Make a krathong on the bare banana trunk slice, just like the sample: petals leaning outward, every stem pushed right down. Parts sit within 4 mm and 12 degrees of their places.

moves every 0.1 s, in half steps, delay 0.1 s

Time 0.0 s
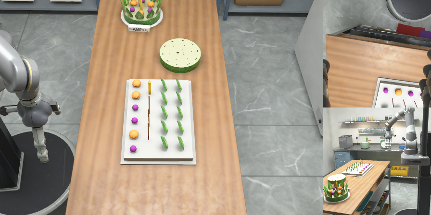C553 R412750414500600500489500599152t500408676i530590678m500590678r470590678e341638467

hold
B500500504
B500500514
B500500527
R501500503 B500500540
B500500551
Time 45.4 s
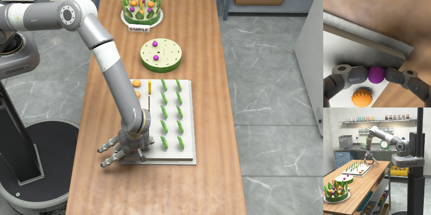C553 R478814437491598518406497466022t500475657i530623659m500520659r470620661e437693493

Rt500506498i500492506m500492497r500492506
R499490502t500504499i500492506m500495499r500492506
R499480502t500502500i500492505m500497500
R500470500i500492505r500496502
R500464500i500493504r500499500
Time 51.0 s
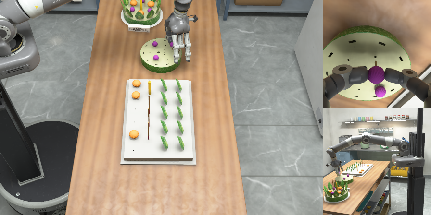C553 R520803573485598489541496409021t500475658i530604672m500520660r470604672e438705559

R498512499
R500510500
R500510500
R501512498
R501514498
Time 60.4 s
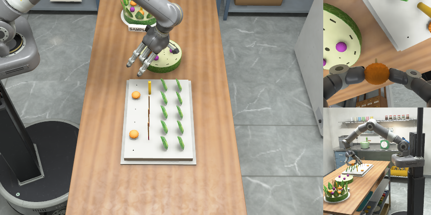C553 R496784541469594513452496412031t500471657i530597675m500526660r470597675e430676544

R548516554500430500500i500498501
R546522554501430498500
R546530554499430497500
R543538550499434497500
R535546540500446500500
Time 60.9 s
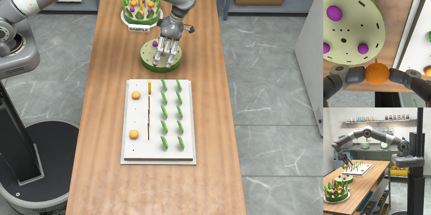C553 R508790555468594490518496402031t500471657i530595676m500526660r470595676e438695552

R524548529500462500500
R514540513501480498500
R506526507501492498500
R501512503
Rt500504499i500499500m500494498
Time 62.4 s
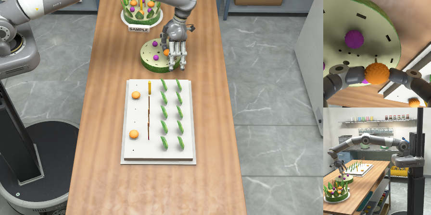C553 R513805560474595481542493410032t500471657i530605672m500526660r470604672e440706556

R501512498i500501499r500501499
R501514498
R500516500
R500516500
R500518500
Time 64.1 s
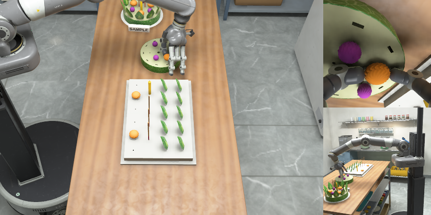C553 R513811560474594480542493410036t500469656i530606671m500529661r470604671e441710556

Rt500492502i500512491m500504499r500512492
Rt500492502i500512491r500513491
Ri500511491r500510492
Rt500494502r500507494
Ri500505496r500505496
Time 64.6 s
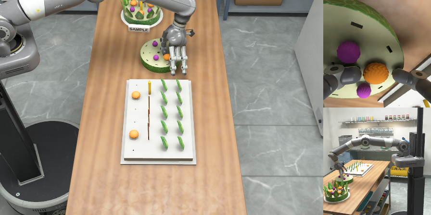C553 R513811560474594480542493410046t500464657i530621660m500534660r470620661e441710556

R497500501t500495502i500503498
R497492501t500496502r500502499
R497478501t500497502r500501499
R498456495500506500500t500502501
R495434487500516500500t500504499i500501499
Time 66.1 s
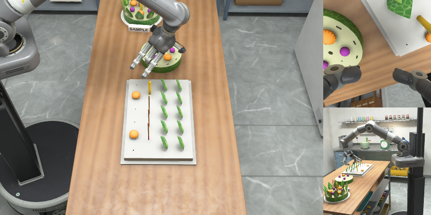C553 R498783535471594517439495421046t500464658i530623659m500534660r470625657e430675540

R460502438503572499500
R462508439501572498500
R461516441500572500500e475468482
R460524443500572500500
R460538443500570500500
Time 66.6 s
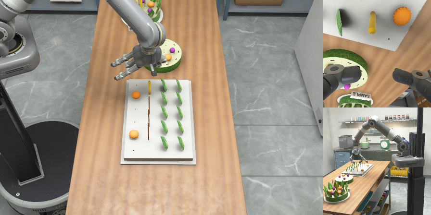C553 R486785517492594533401497487046t500464658i530623659m500534660r470625657e421662534

R463550446500564500500
R472558459499548497500
R483558475498532499500
R491546487498516499500
R497530497
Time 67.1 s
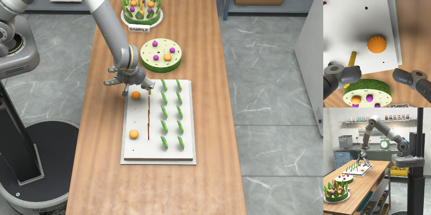C553 R479800506509594533406497533046t500464658i530623659m500534660r470625657e424665532

R498514499500500500500
hold
hold
hold
R499510502
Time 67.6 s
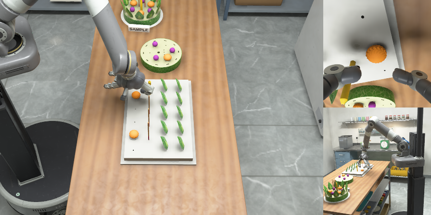C553 R479802506509594533406497534046t500464658i530623659m500534660r470625657e425666532

R499522502
R502536501498500499500
R500546500
R499540502
R500526500
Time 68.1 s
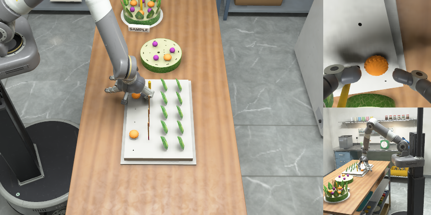C553 R479812506509594533406498534046t500464658i530623659m500534660r470625657e430672531

R500512500
R498506499
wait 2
Rt500502500i500502498m500496500
Rt500503500m500495500
Rm500495500
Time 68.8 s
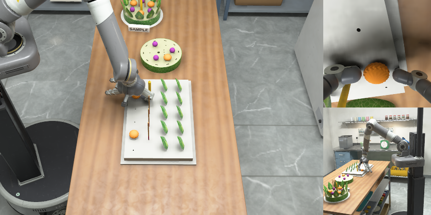C553 R479813506510594532406498534043t500465658i530622659m500532660r470625657e430673531

Rt500506500m500495500
Rm500495500
Rm500495500
Rt500499500m500498499
Rt500501499i500500499m500495498r500498502
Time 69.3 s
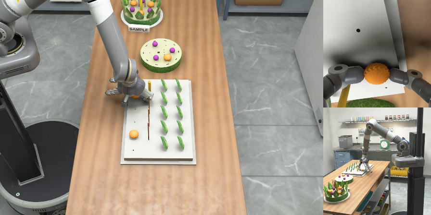C553 R479813506510594533406498534034t500470658i530622660m500527661r470625657e430673531

Rt500504498i500496503m500492496r500493506
Ri500493506r500490508
Rt500506498i500494505m500491497r500491507
R500492500i500495503r500492506
R500482500i500495503r500492505
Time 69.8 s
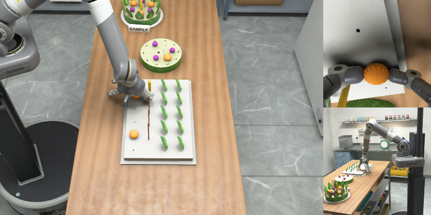C553 R479813506510594533406498534032t500469657i530613667m500525659r470615665e430672531

R499470502m500492497r500492505
R499464502i500501499r500492505
R500468500r500492505
R501476498r500492504
hold
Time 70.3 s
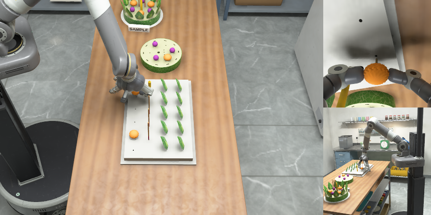C553 R479806506510594532406498534032t500469657i530603674m500525659r470603673e426667532

R500496500r500496502
Rr500495502
hold
hold
R501490503
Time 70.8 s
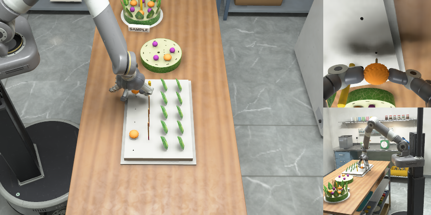C553 R479804506510594533406498534032t500469657i530603674m500525659r470594676e426667532

R500474504
R502454514500496500500
R507438529500490500500
R512436556500484500500
R517442580500476500500
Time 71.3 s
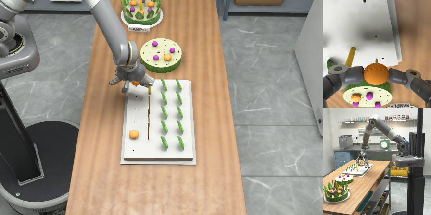C553 R480792513508594533404498527032t500470657i530602674m500525659r470594676e419660536

R521458595500472500500
R522474602500470500500
R522488607500468500500
R522498607500468500500
R522508607500468500500
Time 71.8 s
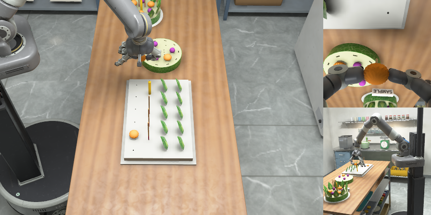C553 R486785541498594533400499499032t500470657i530602674m500525659r470594676e415659547

R523516605501470498500
R522528602501470498500
R520538597501472498500
R517546580501478498500
R511550558503484499500
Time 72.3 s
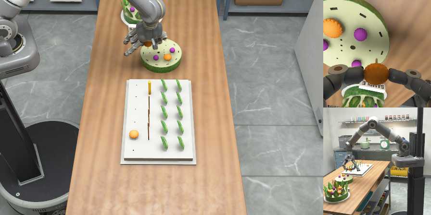C553 R491794568490594531404499472032t500470657i530602674m500525659r470594676e420669557

R506542531503490499500
R502528510
R502512501
R500504500
hold
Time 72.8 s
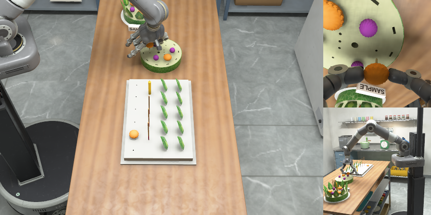C553 R492800572489594532405500468032t500470657i530602674m500525659r470594676e423674559

hold
R500506500499500497500
R501516498
R500520500
R501518498
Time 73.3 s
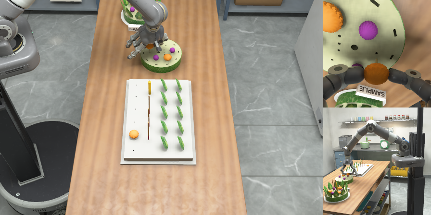C553 R492803572490594532405501468032t500470657i530602674m500525659r470594676e424675560

R501514498
R500512500
R500512500
R500514500
R500516500
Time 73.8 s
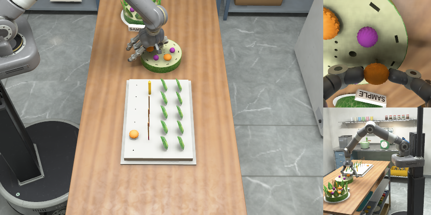C553 R492807572490594532405501468032t500470657i530602674m500525659r470594676e425677560

R500516500
R500518500
R501518498
R501510498
hold
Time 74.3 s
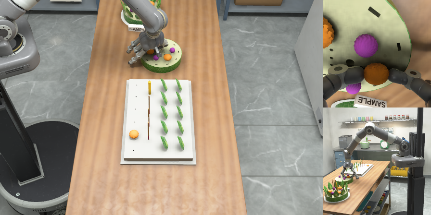C553 R492811572490594532405501468032t500470657i530602674m500525659r470594676e427680560

Rt500506498m500493498
hold
Rt500504499i500504497m500495499
Rt500501500i500502499m500498500
Rt500499500i500501500m500501500
Rt500498500m500502500
Rt500496500m500503500
Rt500495500i500499500m500504500
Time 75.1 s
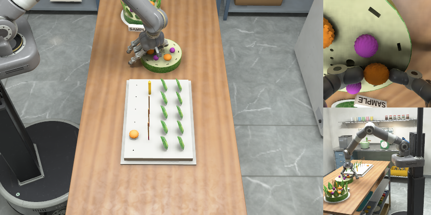C553 R492811572490594532405501468036t500468657i530602674m500527659r470594676e427680560

Rt500494501i500511493m500507501r500514493
R500500500t500495501i500517488m500508501r500520489
Rt500496501i500517488m500507501r500522486
Rt500497501i500510492m500506501r500516489
Rt500499501i500510492m500503501r500513490
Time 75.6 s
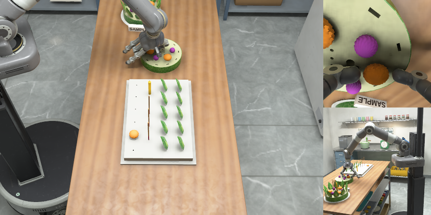C553 R492811572490594532405501468048t500462658i530618663m500534659r470617663e427680560

Rt500502501i500506495m500497500r500506495
R499498502t500505500i500499500m500492498r500497502
R497490501t500506499i500493506m500490497r500493506
R500476500t500505498i500492506m500492498r500492506
R500450500t500499500i500505496m500505502r500505496
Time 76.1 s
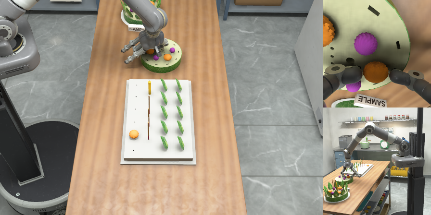C553 R492809572490594532405501468035t500467657i530617663m500526657r470617663e426678560

R500428500
R500408500t500497501
R498396499
R499392493
R499392488499502502500
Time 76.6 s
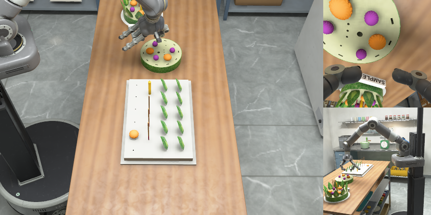C553 R492783571491594532405501468045t500465658i530625657m500533660r470624657e416665558

R498394479501506503500
R496396470501508503500
R496400456499510502500
R495406447499512502500
R493412438501514503500
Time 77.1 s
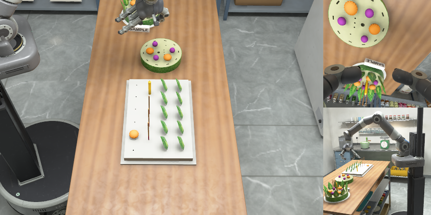C553 R491755562493594532403501476045t500465658i530625657m500533660r470624657e405653550

R492420426501518503500
R491430417501520503500
R489440412499522502500
R488452405499524502500
R488462400501524503500
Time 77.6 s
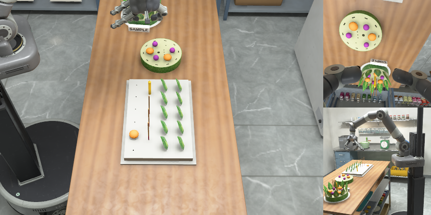C553 R488737539499594534400500497045t500465658i530625657m500533660r470624657e397645541

R488472396501524503500
R489482392499526502500e492490464
R487494393500528500500
R487504393500528500500
R487514393499526502500
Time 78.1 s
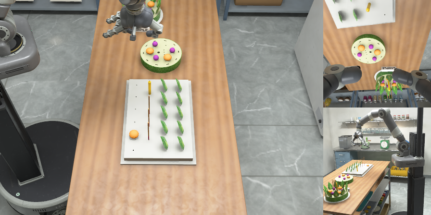C553 R485733509507594534402499522045t500465658i530625657m500533660r470624657e396643531

R488524396499526502500
R489534398500526500500
R488544400500524500500
R487554407500524500500
R491562413498522499500
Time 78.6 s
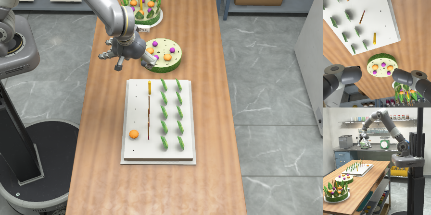C553 R482744481513594532411497545045t500465658i530625657m500533660r470624657e405648524

R491570422498520499500
R491578428500520500500
R492586435500516500500
R493592442498514499500
R494598455498512499500
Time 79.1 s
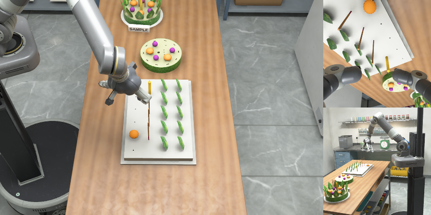C553 R480766462518594530419497559045t500465658i530625657m500533660r470624657e418658515

R496602465498510499500
R498604475498508499500
R499604482498506499500
R500594491
R499580497
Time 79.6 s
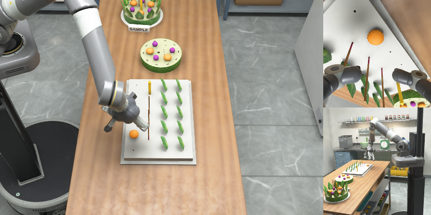C553 R479794455520594529423497564045t500465658i530625657m500533660r470624657e430673508

R499556502
R499534502
R499514502
hold
hold
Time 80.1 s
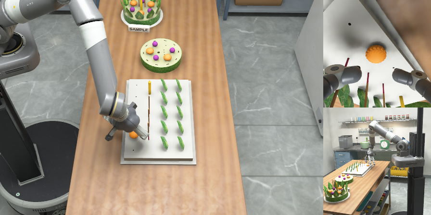C553 R479802455520594528423497564045t500465658i530625657m500533660r470624657e432677507

R500500500
R500502500
R500510500
R500520500
R500536500
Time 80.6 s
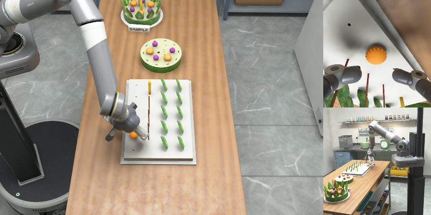C553 R479805455520594528423497564045t500465658i530625657m500533660r470624657e433679506

R500546500
R500540500
R500524500
R500512500
R500506500
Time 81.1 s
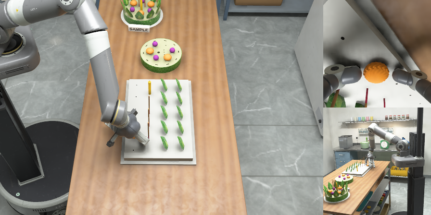C553 R479813455520594528423497564045t500465658i530625657m500533660r470624657e436684504

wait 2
Rt500499501
Rt500506501m500495501
Rm500495500
Rt500506500m500495500
Rt500504500m500495500
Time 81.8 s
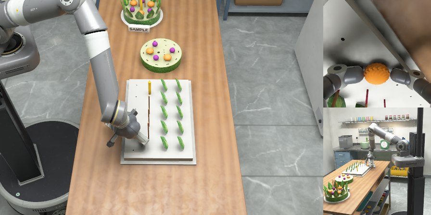C553 R479813455520594528423498564035t500470658i530625657m500529660r470624657e436684504

Rt500503500m500495500
Rt500498500m500499500
Rt500500499i500499501m500497498r500499501
Rt500502499i500495504m500493497r500495504
Rt500504498i500491508m500492496r500491508
Rt500504499m500493497
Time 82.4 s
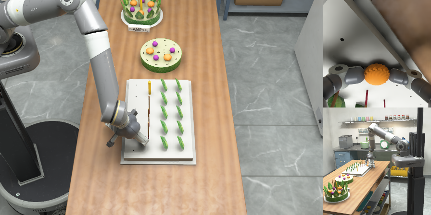C553 R479814455520594528423498564032t500470657i530620661m500526659r470620661e436684504

R500496500t500505499i500492506m500494498r500492506
R500486500t500503500i500492506m500497500r500492506
R500474500t500502500
R500466500i500496503
R500466500i500500499r500501499
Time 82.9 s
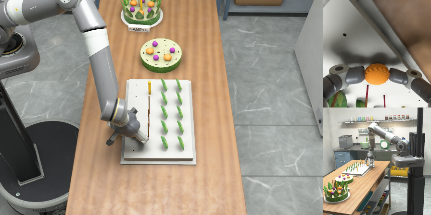C553 R479810455520594528423498564032t500471658i530610669m500526660r470610669e435682505

R500472500i500502498r500503498
R500482500i500501499
Ri500496502r500500499
Rr500501499
Rr500500499
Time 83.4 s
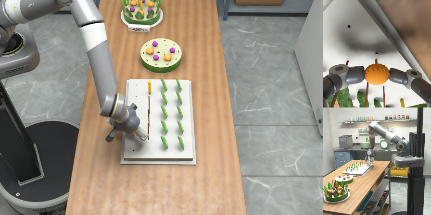C553 R479805455520594528423498564032t500471658i530607670m500526660r470611668e433679506

Ri500498501r500496502
R499494502
R500482500r500494504
R500462500
R500440500
R500420504500498500500
